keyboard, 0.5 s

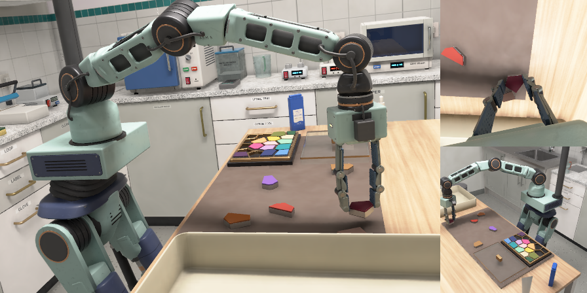R 230 377 850, 0 100 -1, 100 0 8, 47. Base. Camera 447, -3 27 96, 99 12 0

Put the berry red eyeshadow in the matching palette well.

> a37 r18 w96 e10 x2
